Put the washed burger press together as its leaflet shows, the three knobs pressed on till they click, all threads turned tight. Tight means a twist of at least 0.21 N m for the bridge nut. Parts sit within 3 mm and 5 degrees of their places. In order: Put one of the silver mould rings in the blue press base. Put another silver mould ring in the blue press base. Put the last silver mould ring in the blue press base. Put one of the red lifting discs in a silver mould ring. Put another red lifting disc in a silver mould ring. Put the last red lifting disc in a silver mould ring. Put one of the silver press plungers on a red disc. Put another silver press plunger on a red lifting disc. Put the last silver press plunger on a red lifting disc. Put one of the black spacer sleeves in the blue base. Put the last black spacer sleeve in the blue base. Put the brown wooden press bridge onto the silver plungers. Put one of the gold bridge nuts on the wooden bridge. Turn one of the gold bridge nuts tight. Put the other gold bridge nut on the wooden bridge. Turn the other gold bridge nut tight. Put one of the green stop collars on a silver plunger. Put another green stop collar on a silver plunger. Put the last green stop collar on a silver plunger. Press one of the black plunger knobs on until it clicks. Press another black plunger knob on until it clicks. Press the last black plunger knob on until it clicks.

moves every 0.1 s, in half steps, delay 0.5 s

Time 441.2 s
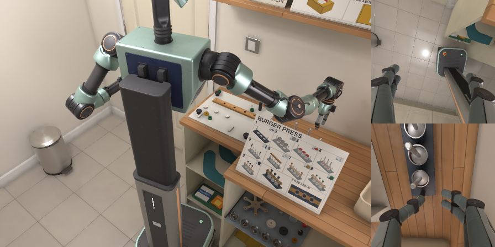C541 R662761548501600502562498579031t500476645i512524646m488523647e599696497 L431768584500600500591500458126t500575645i512426647m488426647e378710525

R428504574497500501500
R431520571
R439540561
R455556541
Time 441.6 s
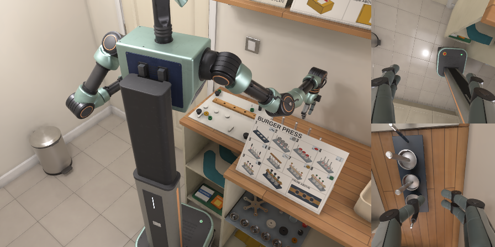C541 R650761567501600501562499579031t500476645i512524646m488523647e593702509 L431768584500600500591500458126t500575645i512426647m488426647e378710525

R476558519
R490540505
hold
hold
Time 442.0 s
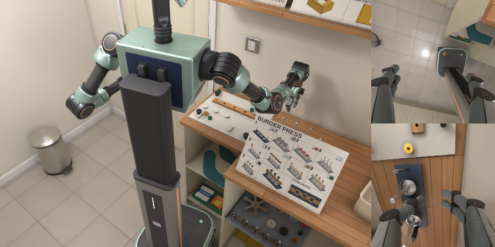C541 R635763583500600500562500579031t500476645i512524646m488523647e585707521 L431768585500600500591500458126t500575645i512426647m488426647e378710525

hold
hold
B499501509
B497501526
